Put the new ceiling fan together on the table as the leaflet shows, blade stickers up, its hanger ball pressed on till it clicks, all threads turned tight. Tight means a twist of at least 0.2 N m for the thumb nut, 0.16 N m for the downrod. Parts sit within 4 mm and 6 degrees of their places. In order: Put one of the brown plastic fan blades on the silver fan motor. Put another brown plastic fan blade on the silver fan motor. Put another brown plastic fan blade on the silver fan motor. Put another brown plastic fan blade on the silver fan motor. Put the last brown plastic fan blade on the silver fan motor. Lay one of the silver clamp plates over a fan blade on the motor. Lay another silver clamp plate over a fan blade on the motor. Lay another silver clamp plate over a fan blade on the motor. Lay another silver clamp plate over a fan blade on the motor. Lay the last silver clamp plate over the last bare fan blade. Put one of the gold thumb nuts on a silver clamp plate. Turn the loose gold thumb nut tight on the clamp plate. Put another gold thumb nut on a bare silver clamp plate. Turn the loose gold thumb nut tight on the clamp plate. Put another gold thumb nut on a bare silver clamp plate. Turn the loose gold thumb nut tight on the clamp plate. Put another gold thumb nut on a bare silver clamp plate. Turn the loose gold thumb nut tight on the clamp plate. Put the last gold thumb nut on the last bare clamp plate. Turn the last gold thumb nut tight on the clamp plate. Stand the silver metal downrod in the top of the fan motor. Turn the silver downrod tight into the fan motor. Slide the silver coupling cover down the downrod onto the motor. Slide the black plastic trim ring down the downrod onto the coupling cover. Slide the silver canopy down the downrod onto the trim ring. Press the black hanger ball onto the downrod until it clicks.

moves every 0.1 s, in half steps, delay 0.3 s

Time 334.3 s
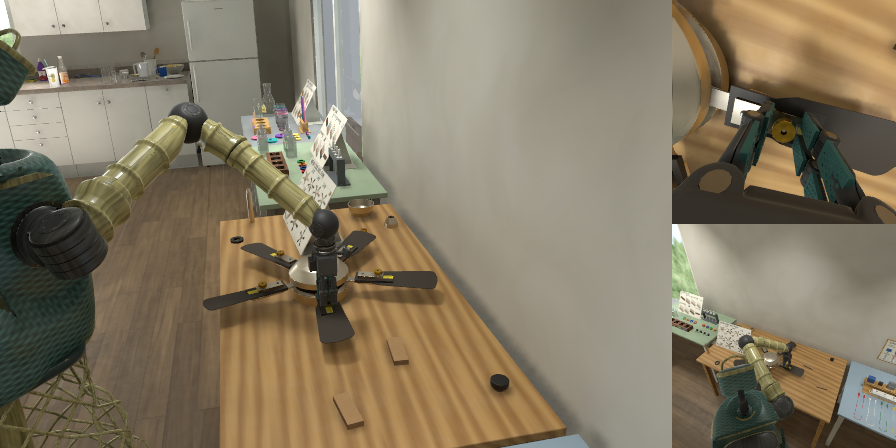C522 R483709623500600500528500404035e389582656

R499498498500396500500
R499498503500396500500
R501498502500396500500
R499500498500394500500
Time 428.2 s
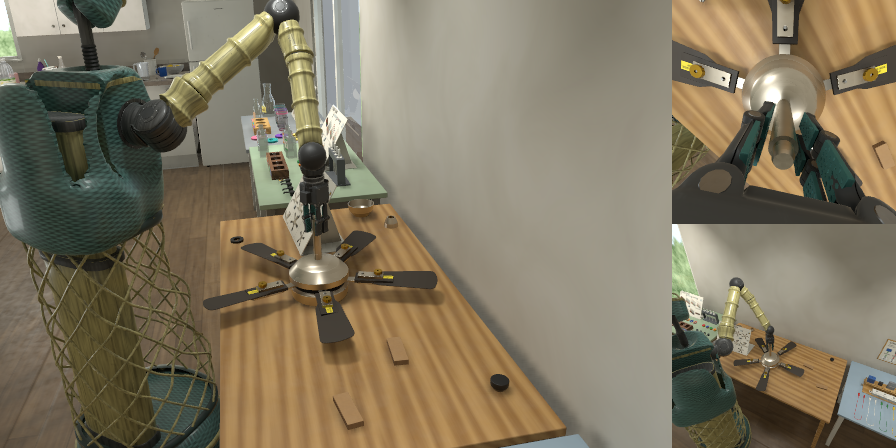C522 R475673672500600500580500440034e454517737

R498498501499396498500
R498498501500394500500e501470443
R498500501500390500500
R500500500500388500500e499468423
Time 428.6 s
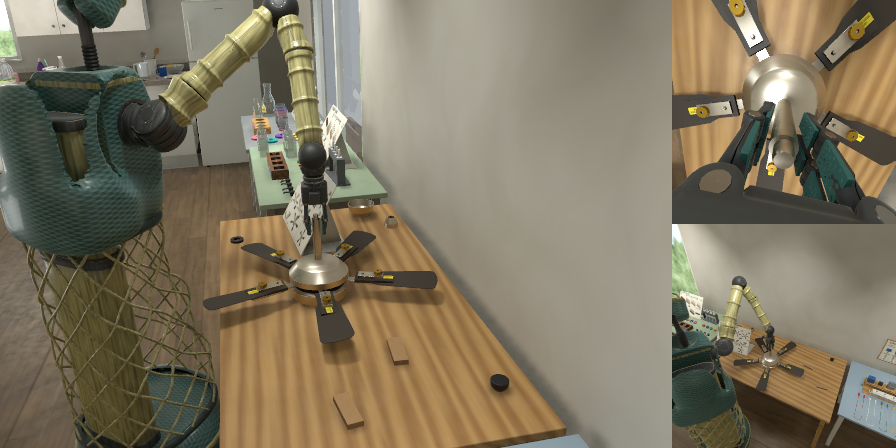C522 R475673672500600500599500513034e454511729

R498500501500388500500
R498498501500388500500
R498498501500386500500e495474411
R500498500499386498500
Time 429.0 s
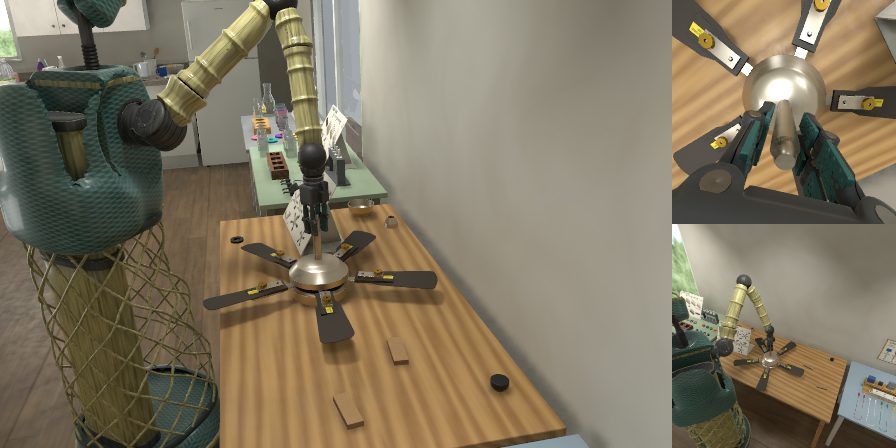C522 R475673672500600500559500581034e454505714

R499500498500388500500
R500498500500386500500
R499498503500388500500
R499498503500388500500
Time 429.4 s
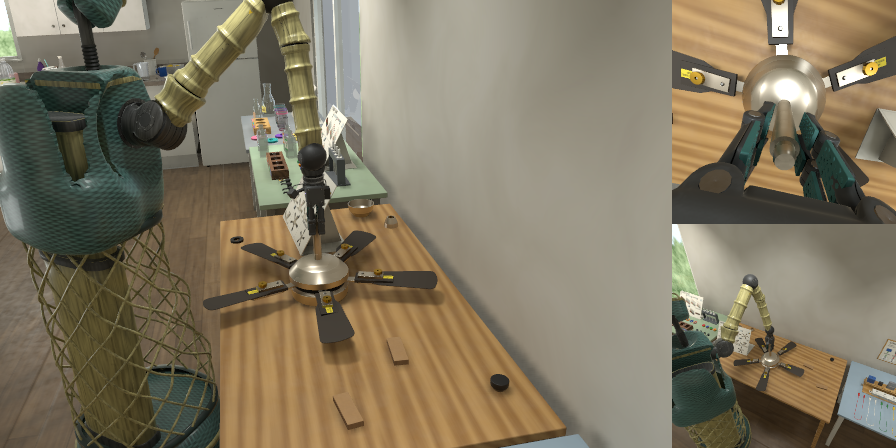C522 R475673672500600500478500597034e453499695

R497500499500386500500
R498500501500388500500
R498500501500414500479
R501498502499458498500
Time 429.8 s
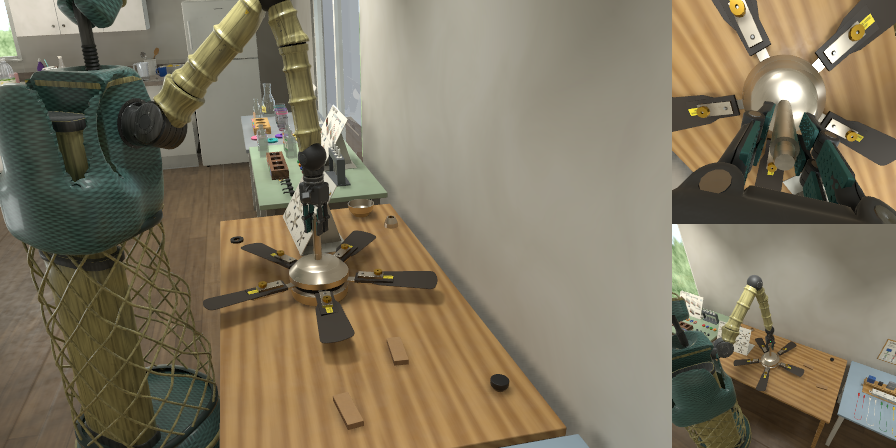C522 R475673672500600500412500547034e452498684

hold
R500498500498500501500
R500498500500526500500
R498498501500572500500
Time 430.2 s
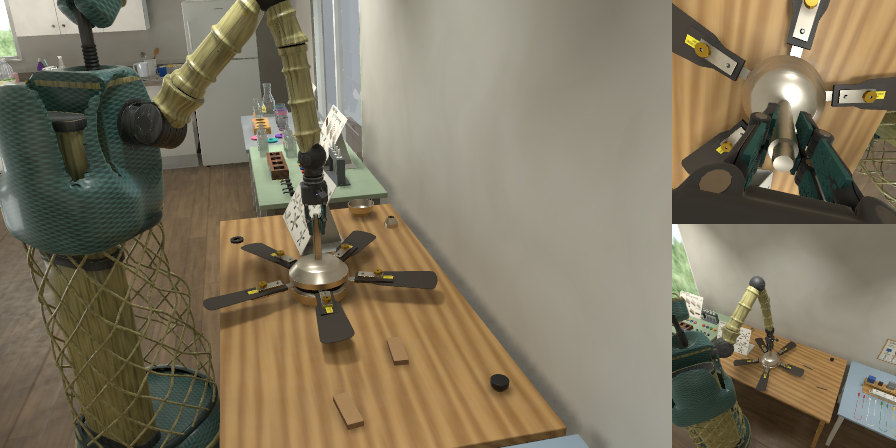C522 R475673672500600500401500487024e452497679

R500498500500604500500
R500498500500612500500e502502533
R500498500500614500500
R500498500500614500500
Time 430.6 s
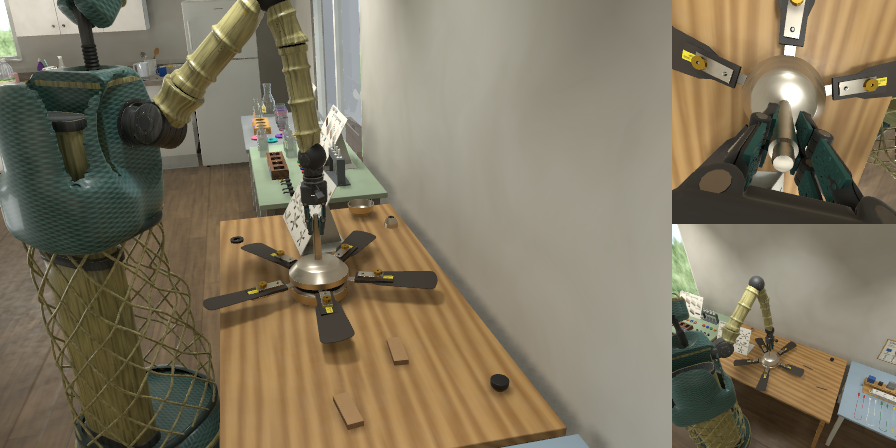C522 R475673672500600500401500512023e452497681

R500498500500614500500
R500498500500614500500e505512570
R500498500498614501500e504516580
R499500498498616501500
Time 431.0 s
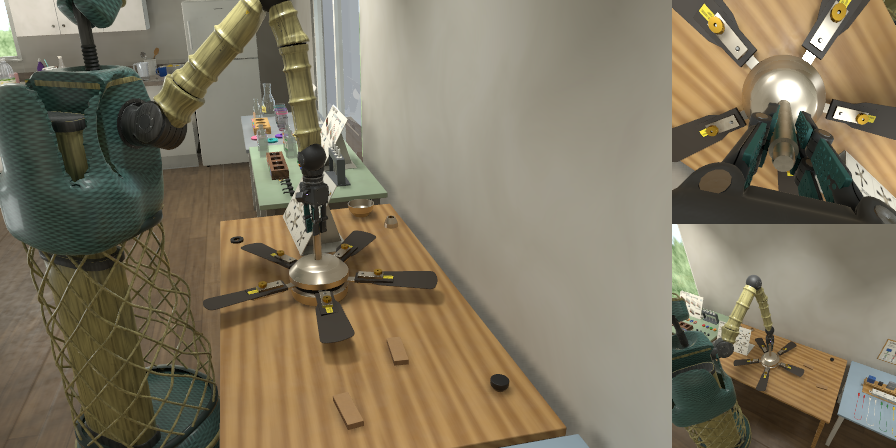C522 R475673672500600500443500582023e453498689

R499500498498614501500
R499500498498614501500e503534602
R499500498496614501500e500536594
R499500498496610501500
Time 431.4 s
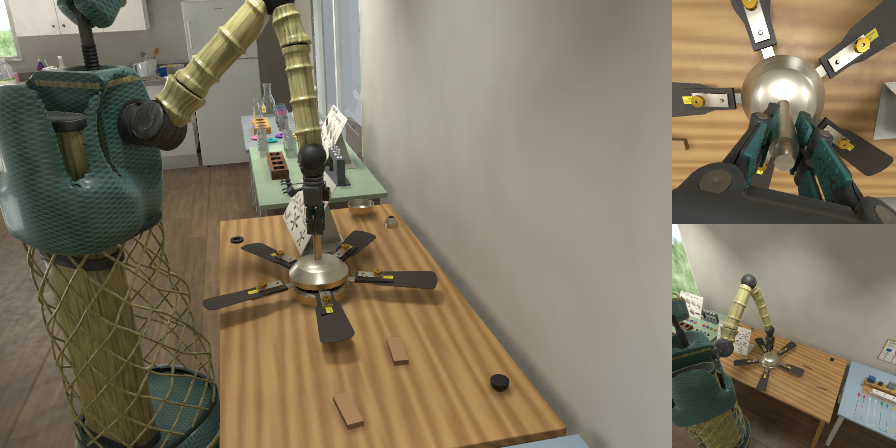C522 R475673672500600501524499597023e454502705

R499500498498608501500e501536575
R499500498498606501500e501532563
R499500498498604501500
R499500498499604503500e499528549
